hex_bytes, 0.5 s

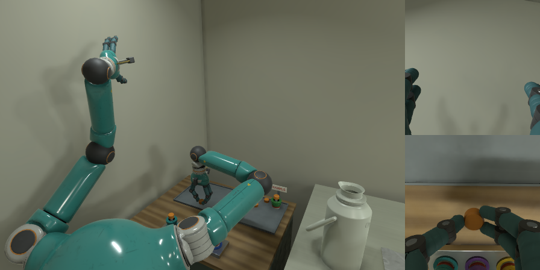R -38 666 1002, 0 100 1, 88 0 -47, 17, tips 0 -18 145, 12 16 146, -12 16 147. L -305 26 936, -5 -8 100, 12 99 9, 126, tips 0 75 145, 12 -74 147, -12 -74 147. Base. Camera 756, -2 33 94, 100 5 0

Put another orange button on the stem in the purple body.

28480D6897FF7FB85AFBF800800800800800800800800800800800800800800800000800800800800800800800800800800800800
